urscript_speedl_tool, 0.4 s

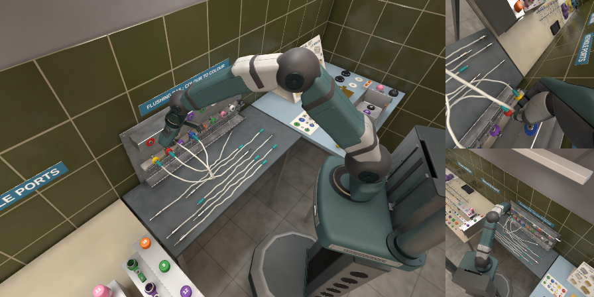R -179 696 643, 9 83 55, -74 42 -52, 0, tips 13 40 125, 16 56 126, 7 45 63. Base. Camera 983, 1 75 66, 100 -1 0

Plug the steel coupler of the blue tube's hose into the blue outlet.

speedl(in_tool([-0.015, 0.003, 0.004, 0.00, 0.00, 0.00]), a=5)
rq_move(255)
set_thumb([0.000, 0.002, -0.001])
set_index([0.000, 0.000, 0.000])
set_middle([0.000, 0.000, 0.000])
set_base([0.000, 0.000, 0.000])
